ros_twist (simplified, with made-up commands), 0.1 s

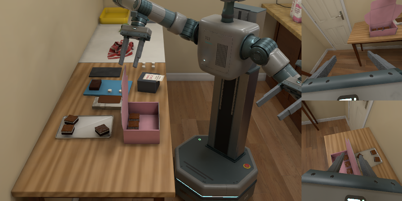R 675 -73 1155, 56 23 -80, 36 -93 -1, 59. L 410 475 1048, 80 -32 -50, -45 -88 -15, 128. Base. Camera 1470 913 1708, -59 -63 -51, -73 69 -1

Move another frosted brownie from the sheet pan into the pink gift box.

right_twist: {linear: {x: 0.147, y: -0.087, z: -0.030}, angular: {x: -0.02, y: 0.00, z: 0.76}}
right_gripper: {position: 0.059}
left_twist: {linear: {x: 0.000, y: 0.000, z: 0.000}, angular: {x: 0.00, y: 0.00, z: 0.00}}
left_gripper: {position: 0.128}
cmd_vel: {linear: {x: 0.000, y: 0.000}, angular: {z: 0.00}}
